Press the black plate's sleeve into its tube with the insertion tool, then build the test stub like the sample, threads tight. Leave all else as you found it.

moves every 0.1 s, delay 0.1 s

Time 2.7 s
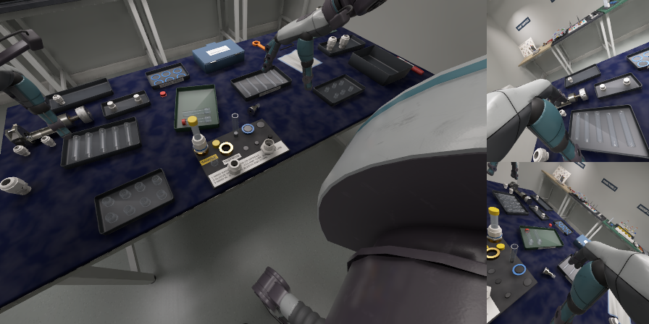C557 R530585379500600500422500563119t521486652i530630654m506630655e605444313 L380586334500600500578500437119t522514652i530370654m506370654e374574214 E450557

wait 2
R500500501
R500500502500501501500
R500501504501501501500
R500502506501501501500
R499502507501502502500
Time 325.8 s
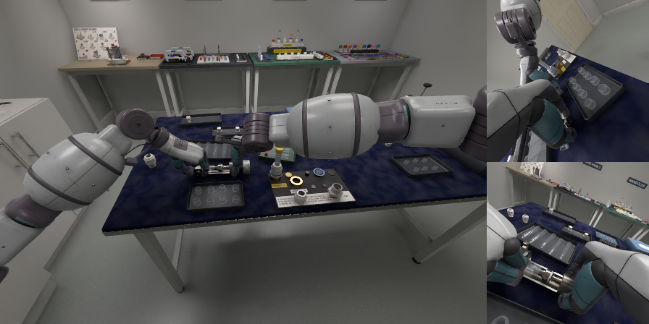C540 R490622385479598498493500600024t521526653i522586655m509556579e609540319 L457620374505596527400505498013t521466653i523418654m509447589e368600276 E499540

L495500499501500476500i500501500m500499503
L494501500501500474500
L495502500502500474500
L496503500502500475500
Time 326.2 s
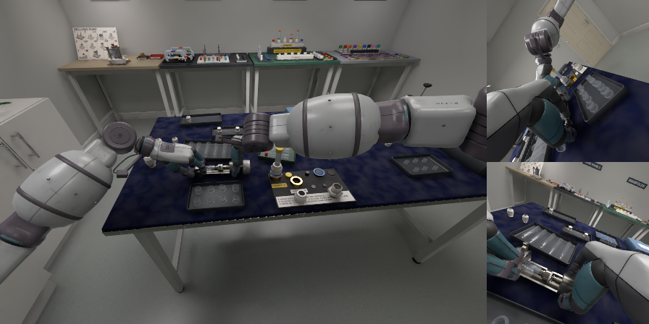C540 R490622385479598498493500600024t521526653i522586655m509556578e610540319 L456619374532591528406534499013t521466653i523418655m509446592e367608267 E499540

L496503500501499481500
L498502500501499490500
hold
L501499499500500500500
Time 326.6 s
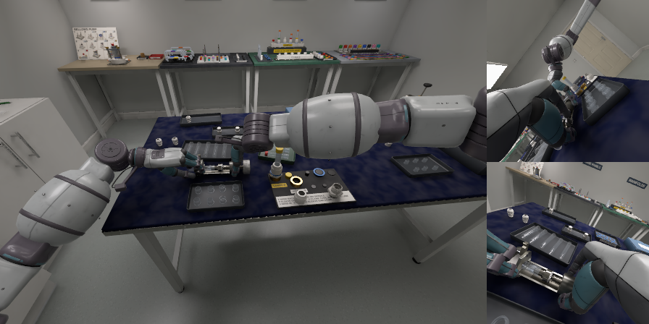C540 R490622384479598498493500600024t521526653i522586655m509556578e609540319 L456620374555578530418558499013t521466653i523418655m509446592e370618259 E499540

hold
L500500500
Lt500496500i500503500
Lt500495500i500504500
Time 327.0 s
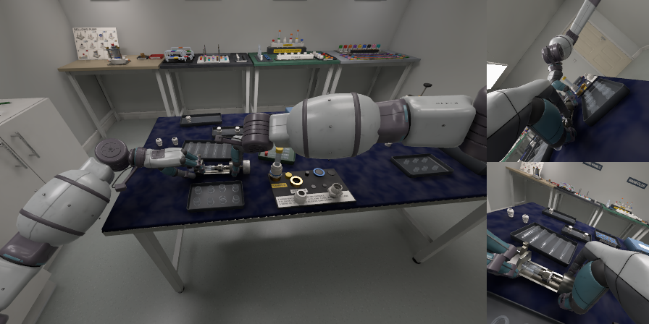C540 R490622384479598498493500600024t521526653i522586655m509556578e609540319 L456620374555578530418558499013t521465653i523418655m509446592e370618259 E499540

Lt500495500i500504500
Lt500499500i501504500
Li501504500
Lt500495499i500503499
Lt501489497i501508497m500500497
Lt501485496i502511496m500501496
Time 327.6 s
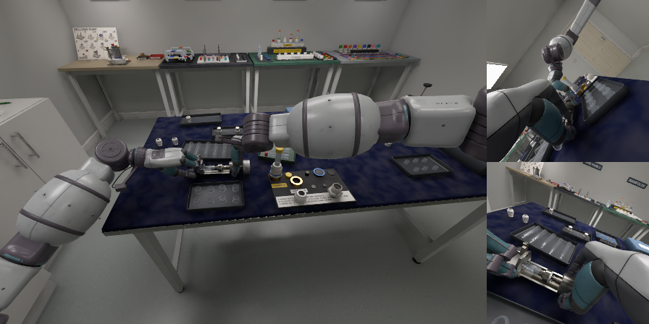C540 R490622384479598498493500600024t521526653i522586655m509556578e609540319 L456620374555578530418558499007t522462654i524423655m509446592e370618259 E499540

L501499500500500506500t501486496i502512496
L503498500499501516500t501484495i502515495m500500496
L505497499499501523500t500484495i503517495m500500496
L505498499498500525500t500482494i503518494m500500496
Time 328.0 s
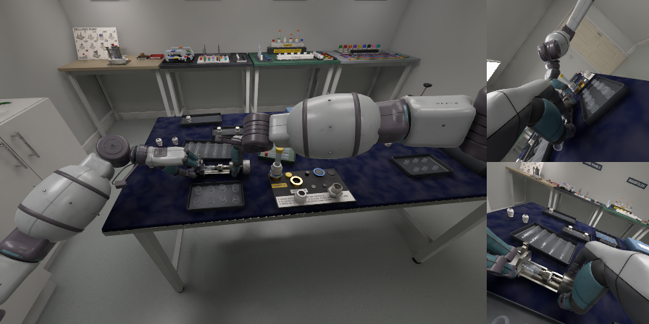C540 R490622385479598498493500600024t521526653i522586655m509556578e609540319 L456620374546584529413548499002t523458653i524425654m509446588e369614262 E499540

L505499500498500525500t500480493i504520493m500500496
L504499500499500526500m500500496
L503500500499500520500m500500496e502478523
L501500500499500510500m500499497
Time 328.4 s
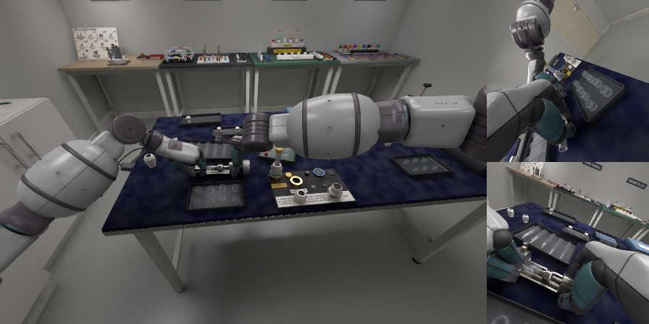C540 R490622385479598498493500600024t521526653i522586655m509556579e609540319 L457620374516595527402518498002t523457653i525425654m509446583e367601274 E499540

hold
hold
Lt500486495i502516494m500499499
Lt500495499i501506499m500500499
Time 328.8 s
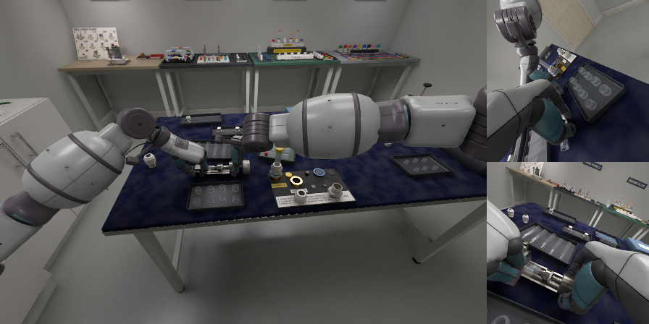C540 R490622384479598498493500600024t521526653i522586655m509556578e609540319 L457619374503596526400504497003t524457653i525424654m509445579e367598277 E499540

Lt500501500i501500500m500501500
Li500499500m500501501
Lt500501500
Lt500501500
Lt500503500i500499500
Lt500503500
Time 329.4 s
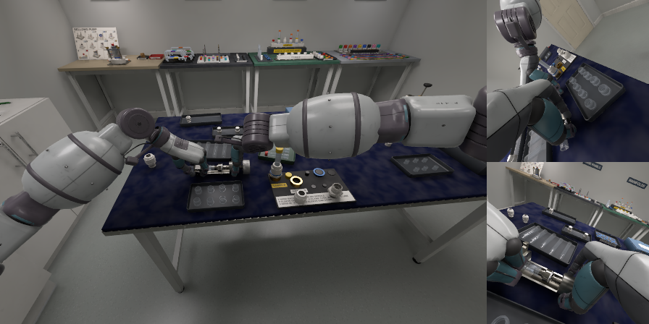C540 R490622384479598498493500600024t521526653i522586655m509556578e609540319 L457619374503597526400504497005t524459653i525421655m509446580e367598277 E499540

Li500499499
Li500499499
L501500499500500498500
L501500498501500488500
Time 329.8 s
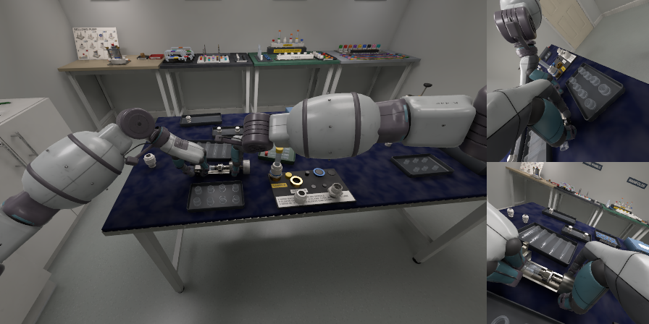C540 R490622384479598498493500600024t521526653i522586655m509556578e609540319 L457619374503596526400504498008t523461653i525420654m509446580e367598277 E499540

L500500497502500479500t499502500m500500505
L497501498502500475500t499503501i499500501m500500507
L496502499502501474500
L496503500501500474500t499501500
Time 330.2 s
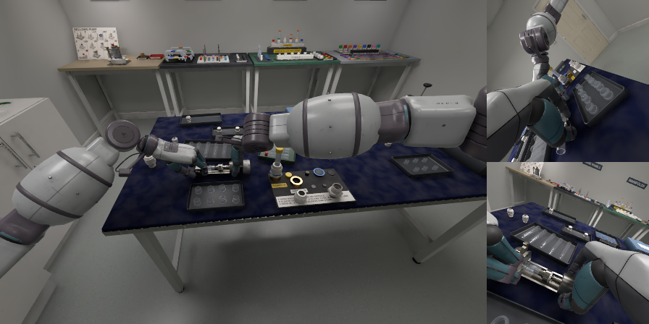C540 R490622385479598498493500600024t521526653i522586655m509556579e610540319 L458619374532591528406533498011t523464653i524419655m509446585e366606268 E499540

L496503500501500476500
L497502500501500485500m500500502
Lm500500503
Lt499501500i499500500
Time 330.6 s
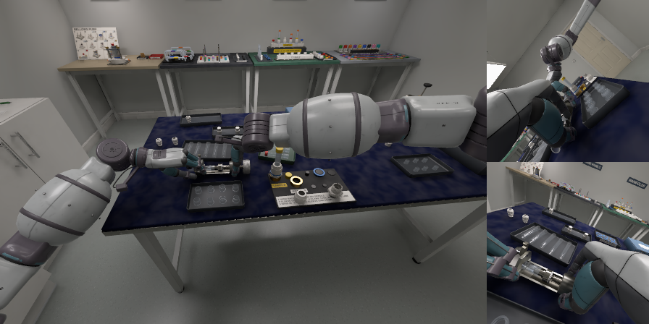C540 R490622384479598498493500600024t521526653i522586655m509556578e610539319 L457620374555578530418558499011t522464653i524419655m509446588e370617259 E499540

Lm500500503
Lt500499500i500502500m499500504
Lt500496500i501505500
Li501505500
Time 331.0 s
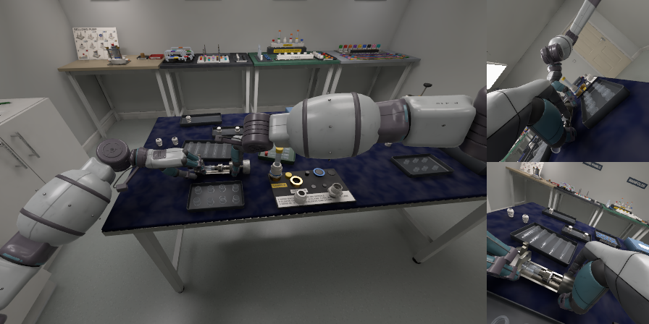C540 R490622384479598498493500600024t521526653i522586655m509556578e609539319 L457620374555578530418558499011t522464653i523420655m508446592e370617259 E499540

Lt499501500i500505500
Li500505500
Li500505500
Li501505500
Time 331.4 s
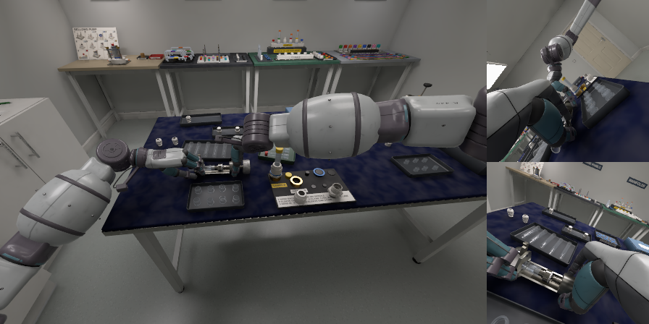C540 R490622384479598498493500600024t521526653i522586655m509556578e609539319 L457620374555578530418558499008t521464653i524426655m508446593e370617259 E499540

Lt501496499i501504498m500500499
Lt501490498i502509497m501500496
Lt501489497i502510496
L500499499500500502500m500500496
L502498499500500511500t500490498i501511497m500500496
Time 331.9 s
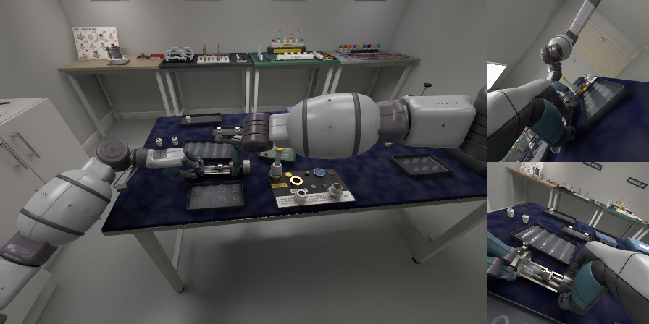C540 R490622384479598498493500600024t521526653i522586655m509556578e609540319 L457620374555578530418558499005t522462653i525428655m509446590e370617259 E499540

L504498500499500520500t500489497i501512496m500500496
L504497500499500525500t501486496i502514495m500500496
L505498500499500526500t501483495i503516494m500500496e493467527
L504498500499500525500t501481494i503518493m500500496e498469529
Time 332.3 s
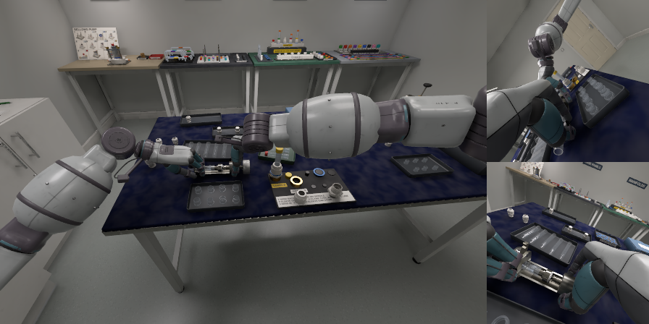C540 R490622384479598498493500600024t521526653i522586655m509556579e609540319 L458620374534590528407536498005t522463653i524429654m509446585e366608266 E499540

L504498500499500523500t501479493i503520492m500500496
L502498500499500515500t502478493i504521491
Lm500499498
Lm500499498
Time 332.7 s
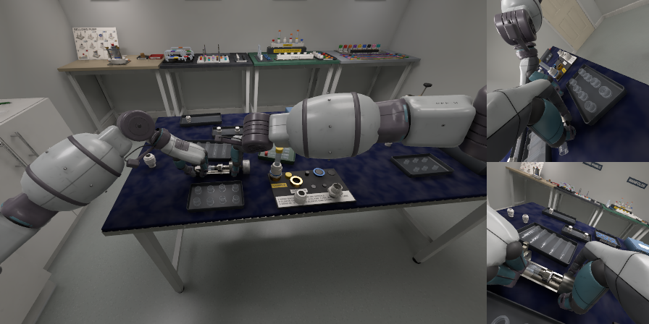C540 R490622384479598498493500600024t521526653i522586655m509556578e609539319 L458620374504596527400505498004t522462652i524429654m509445580e366598276 E499540

hold
Lt502484496i502516494
Lt500495499i500506498m500500501
Lt500501500i499500500
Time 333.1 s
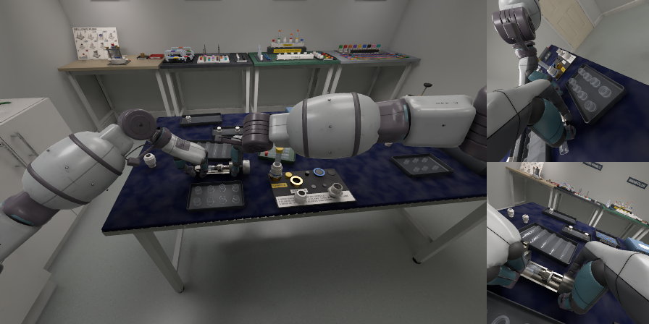C540 R490622384479598498493500600024t521526653i522586655m509556578e609539319 L458620374503596526400504498004t522462653i526429655m509445578e367598277 E499540

Li500499500
Lt500501500
Li501500500
Lt500503500i500498500
Lt500507500i499492499m500501504
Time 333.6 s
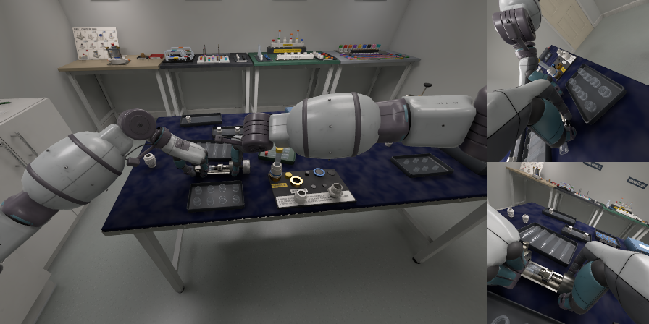C540 R490622384479598498493500600024t521526653i522586655m509556578e609539319 L458620374504596526400504498008t522463653i525426655m509444580e367598277 E499540

Lt500506500i498489499m500501508
Lt500503500i498492500m500501509
L500500498t500499500i499497500m500500507
L497501490502499499500m500500505
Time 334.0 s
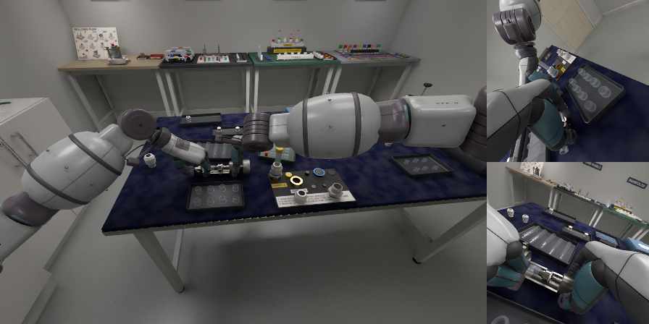C540 R490622384479598498493500600024t521526653i522586655m509556578e609539319 L458619374504596526400504498018t521469653i524416654m509446587e367598277 E499540

L492503482506499497500i499501500
L486508484513497498500m500500502
L483513491519495501500
L488511499516496502500
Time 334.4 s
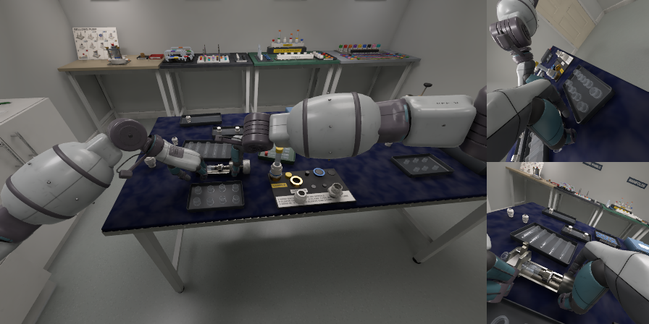C540 R490622384479598498493500600024t521526653i522586655m509556578e609539319 L455621369504593536400506496016t522468653i523416655m509446592e360599267 E499540

L494506506509498501500m500500501
L497497508
L498489506
L499481505
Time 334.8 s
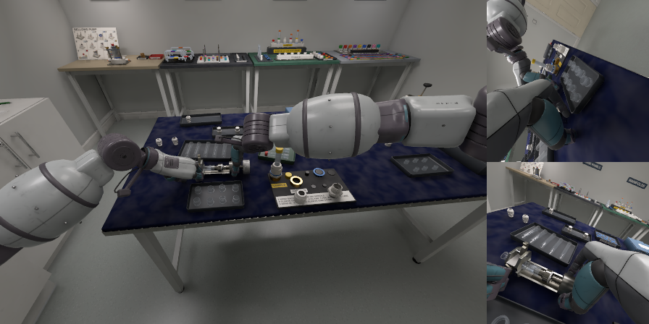C540 R490622384479598498493500600024t521526653i522586655m509556578e609539319 L451623371501586550400505493016t522468653i523417655m509446593e357600259 E499540

L500478506
R500499499500500500500 L500478509
L499480511
L499482513
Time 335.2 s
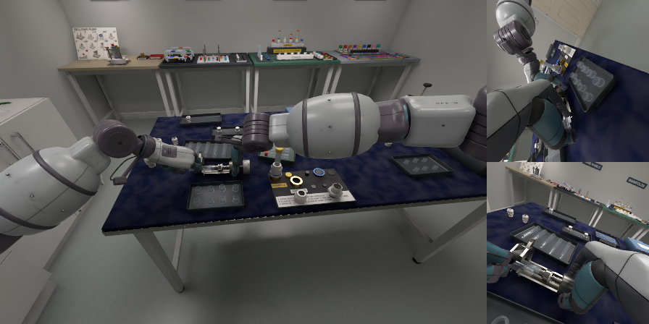C540 R490622384479598498493500600024t521526653i522586655m509556578e609540319 L451615374501587550400505493016t522468653i523417655m509446593e357598264 E499540

L500486514
L500491510
L500495505
hold
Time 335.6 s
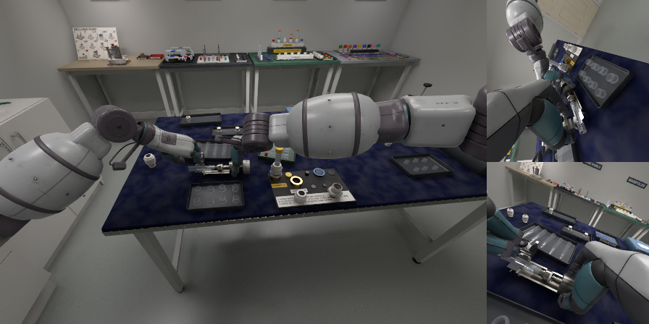C540 R490622384479598498493500600024t521526653i522586655m509556579e609539319 L450608379501587550400505493016t522468653i523417655m509446593e360596269 E499540

L500500500
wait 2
Lt500501500i500498500
hold
L500493500
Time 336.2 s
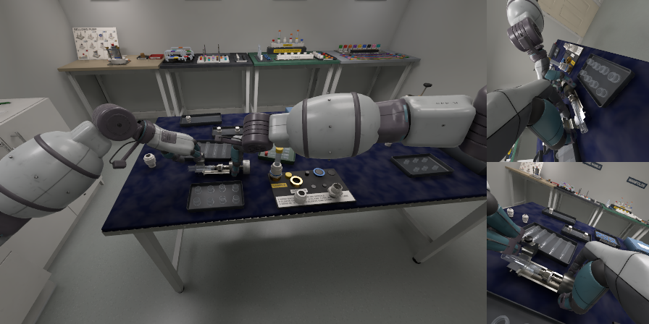C540 R490622384479598498493500600024t521526653i522586655m509556578e609539319 L450608379501587550400505493017t521468653i523416655m509446593e360596269 E499540

L499482500500499499500
L498478500497496495500
L496482501492490487500
L493490501488485481500
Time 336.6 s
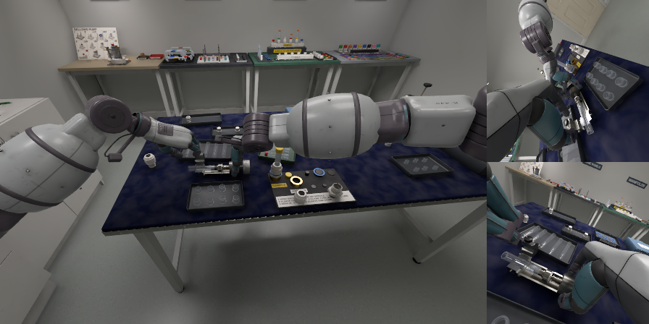C540 R490622384479598498493500600024t521526653i522586655m509556578e609540319 L450601379504588547401511488018t521469653i523415655m509446593e360594270 E499540

L492497501486483479500e494507485
L492501501486482478500
L492502501486482478500
L492503500486482478500
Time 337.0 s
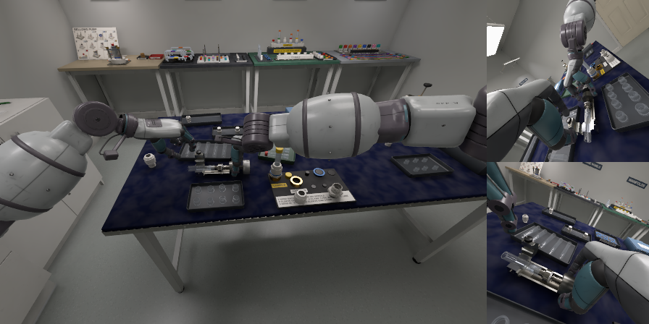C540 R490622384479598498493500600024t521526653i522586655m509556578e609540319 L447600379523592532416535459018t521469653i523415655m509446593e358597265 E499540

L492503500487482478500
L492504500487482478500
L492505501486482479500
L493507501484482481500
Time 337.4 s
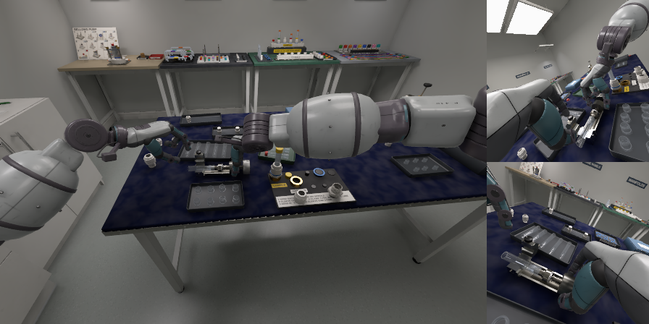C540 R490622384479598498493500600024t521526653i522586655m509556578e609540319 L445601379546586522445547431018t521469653i523415655m509446593e356603256 E499540

L496511502481482482500
L497514504480483484500
L497516504478483486500
L498517504478484487500
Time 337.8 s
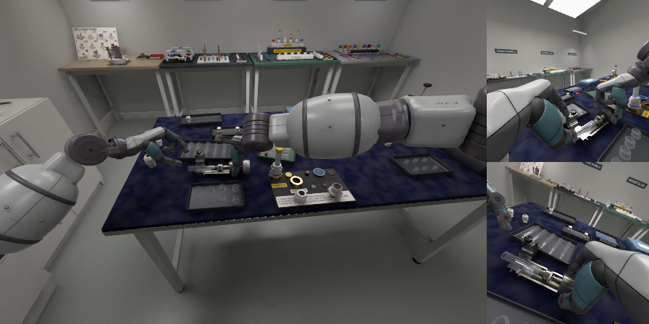C540 R490622384479598498493500600024t521526653i522586655m509556578e609540319 L443606380563576513478534409018t521469653i523415655m509446593e356606251 E499540

L499517504478485487500
L499514503481487489500
L499510502486490492500
L499506502492493496500
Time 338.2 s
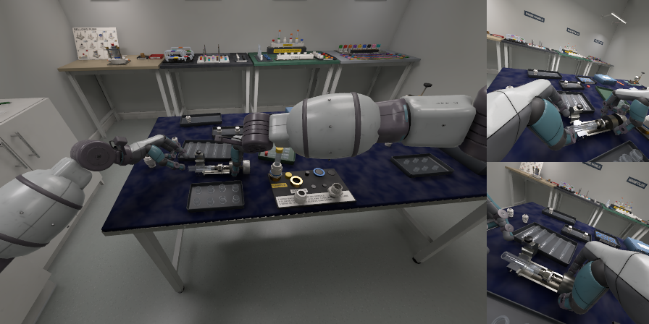C540 R490622384479598498493500600024t521526653i522586655m509556578e609539319 L443612381575566506502506400018t521469653i523415655m509446593e358609250 E499540

L499503501496496498500
hold
hold
hold
L503509501
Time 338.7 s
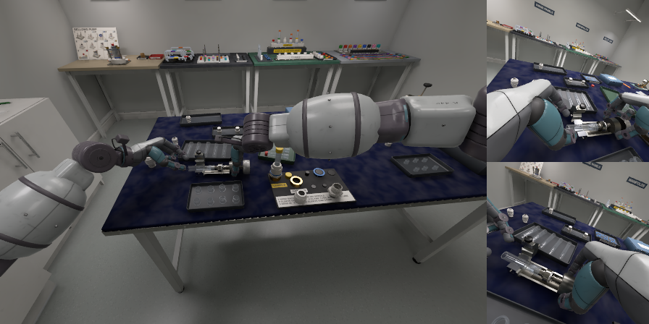C540 R490622384479598498493500600024t521526653i522586655m509556578e609539319 L443613381577564506507500400018t521469653i523415655m509446593e358610250 E499540

L507518502499501500500
L509520502
L509516501
L505510500
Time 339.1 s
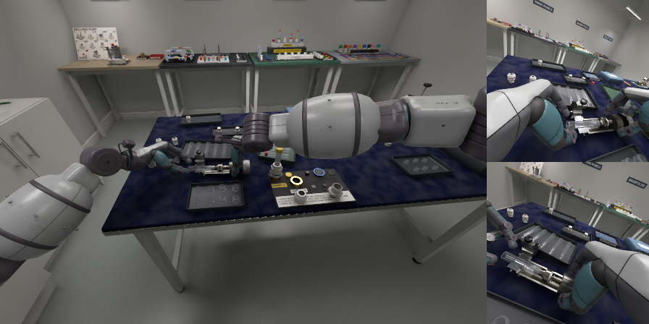C540 R490622384479598498493500600024t521526653i522586655m509556579e609539319 L445619382577564504506500400018t521469653i523415655m509446593e361612251 E499540

hold
hold
hold
Lt500497500i500503500
Lt500496500i500504500
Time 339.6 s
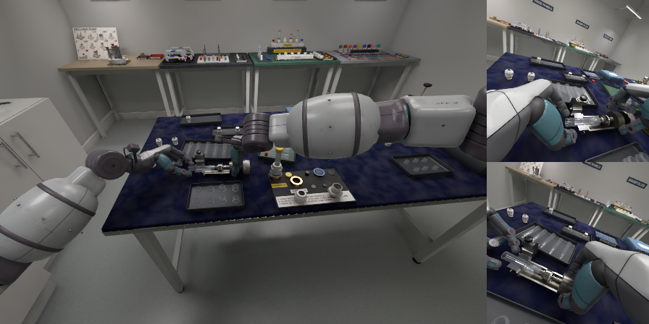C540 R490622384479598498493500600024t521526653i522586655m509556578e609540319 L447622382577564505506500400018t521469653i523415655m509446593e362613251 E499540

Lt500496500i500504500
Lt500497500i501504500
Lt500497500i501504500
Lt500497500i501504500
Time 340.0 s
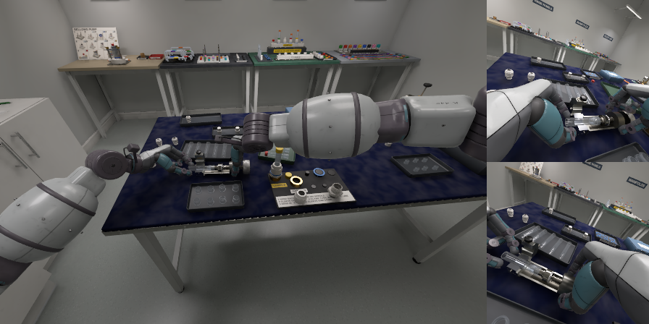C540 R490622384479598498493500600024t521526653i522586655m509556578e609540319 L447622382577564505506500400011t522464653i523420655m509446593e362613251 E499540

Lt500497500i500504500
Lt500497500i500504500
L501500500t500497500i500504500
Lt500497500i500499500
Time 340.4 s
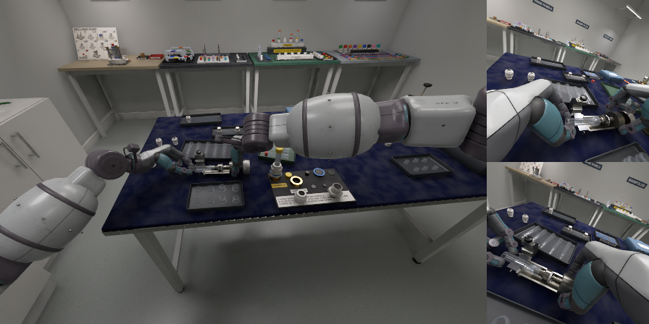C540 R490622384479598498493500600024t521526653i522586655m509556578e609540319 L447622382577564505506500400006t522461653i524424655m509446593e362613251 E499540

Lt500497499i501504499m500500499
Lt500492498i501510497m500500496
Lt501488496i502515495
Lm500500496
